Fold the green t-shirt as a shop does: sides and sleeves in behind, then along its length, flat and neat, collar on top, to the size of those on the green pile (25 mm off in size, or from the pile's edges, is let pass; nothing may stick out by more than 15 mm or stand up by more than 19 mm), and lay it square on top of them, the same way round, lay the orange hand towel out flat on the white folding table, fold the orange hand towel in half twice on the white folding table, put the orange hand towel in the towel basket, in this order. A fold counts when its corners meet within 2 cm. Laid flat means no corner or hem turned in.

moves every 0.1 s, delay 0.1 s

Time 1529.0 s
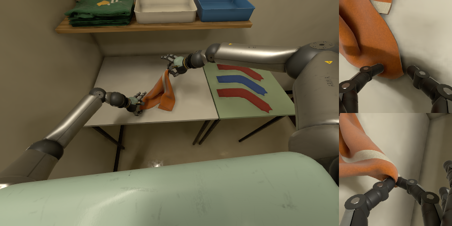C559 R500623403441564548467426558000t500490645i523578645m500507647r477578645e597551321 L451669363532587537490542410034t500526645i523397629m500475647r477399631e390606271 E494559

L502501500t500495500
L502500500t500495500m500505500
Lt500495500m500506500
L501499500t500495500
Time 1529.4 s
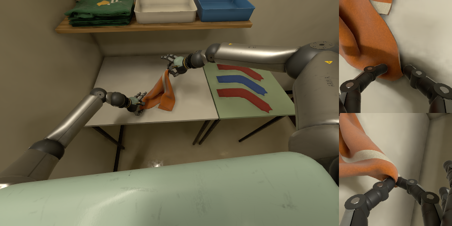C559 R500623403441564548467426558000t500490645i523578645m500507647r477578645e597551321 L452669363532587537490542410022t500521645i523397629m500481647r477400631e391607272 E494559

L501500500t500495500m500506500
L501499500t500495500m500506500
Lt500495500m500506500
Lt500495500m500506500
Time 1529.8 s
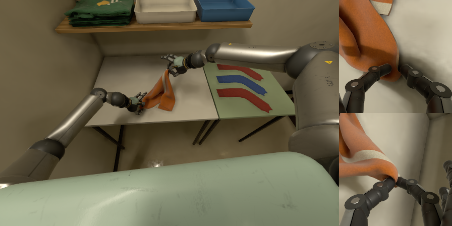C559 R500623403441564548467426558000t500490645i523578645m500507647r477578645e597551321 L452669364532587537490542410009t500515645i523397629m500488647r477400631e391607272 E494559

Lt500495500m500506500
Lt500495500m500506500
Lt500494500m500507499
Lm500508499
Lt500497499m500505498
Lt500484492i500503503m500524487r500499499
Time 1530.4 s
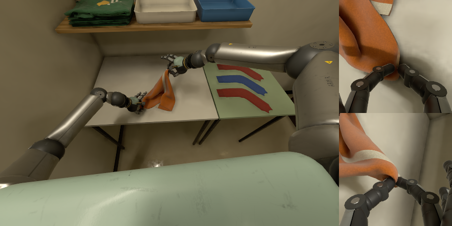C559 R500623403441564548467426558000t500490645i523578645m500507647r477578645e597551321 L452669364532587537490542410003t500512647i523397629m500491649r477400631e391607272 E494559

Lt500472484i500506505m500540472r500502502
Lt500464476m500549458r500505504
Li500506505m500548459r500507505
Lt500465477i500506505r500507505
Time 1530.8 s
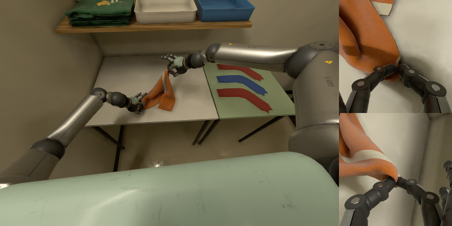C559 R500623403441564548467426558000t500490645i523578645m500507647r477578645e597551321 L452669364532587537490542410000t500511646i523403634m500493647r477403634e391607272 E494559

Li500507505r500507505
Li500507505r500507504
Lr500507504
Li500505503r500505503
